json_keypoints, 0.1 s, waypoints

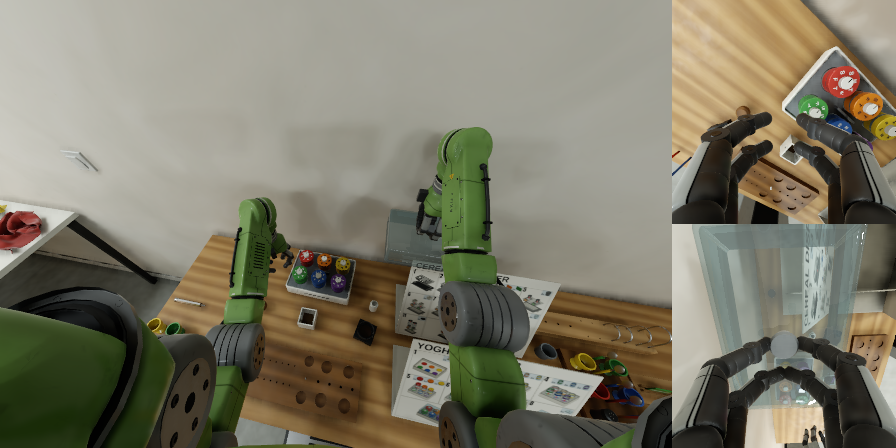R 545 -176 376, 0 -1 -100, -100 5 0, 24, tips 18 -19 146, 18 20 146, -18 6 142, -18 -5 142. L 461 271 201, 0 -1 -100, 56 -83 1, 26, tips 18 21 147, 18 -21 147, -18 -21 146, -18 20 146. Base. Camera 110 12 876, 63 10 -77, 16 -99 0
{"right": {"points": [545.1, -175.5, 495.9, 566.6, -177.2, 375.8, 523.1, -175.1, 375.9], "thumb": [18.5, -19.3, 146.4], "index": [18.4, 20.3, 146.4], "middle": [-18.4, 6.1, 141.6], "ring": [-18.4, -5.3, 141.7]}, "left": {"points": [460.1, 271.5, 320.7, 473.5, 251.7, 200.9, 447.6, 289.9, 200.6], "thumb": [18.3, 20.9, 146.7], "index": [18.4, -21.4, 146.9], "middle": [-18.4, -20.8, 146.5], "ring": [-18.4, 20.2, 146.0]}, "base": [0.0, 0.0, 0.000]}

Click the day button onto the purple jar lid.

{"right": {"points": [545.8, -142.4, 497.7, 559.6, -143.2, 377.6, 530.3, -141.5, 377.8], "thumb": [18.4, -1.2, 139.3], "index": [18.4, -6.2, 134.9], "middle": [-18.4, -3.3, 137.2], "ring": [-18.4, 4.1, 137.4]}, "left": {"points": [461.1, 294.5, 326.1, 474.4, 275.0, 206.0, 447.8, 314.1, 206.1], "thumb": [18.1, 21.9, 146.7], "index": [18.4, -21.2, 146.9], "middle": [-18.4, -20.6, 146.5], "ring": [-18.4, 19.9, 146.0]}, "base": [0.1, 0.3, 0.000]}
